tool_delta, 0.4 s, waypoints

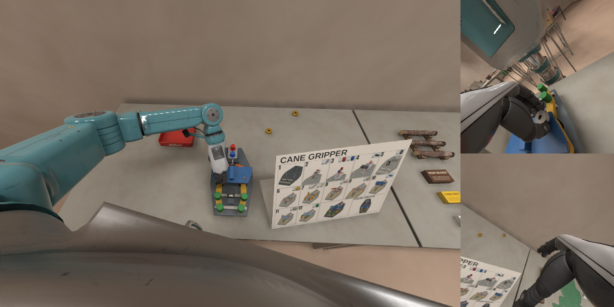R 450 129 204, 0 100 0, 26 0 97, 96, tips 15 -12 123, 21 106 124, 4 106 125. L -39 555 259, 2 100 -7, -33 7 94, 23, tips 15 -26 124, 24 -64 125, 7 -64 125. Base. Head 15 57. Camera 1426, 0 84 54, 100 0 0

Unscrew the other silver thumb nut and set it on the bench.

R500500500500500500500 L501500500500492395484t502481495i499508498m499510496 B500500500 E499500
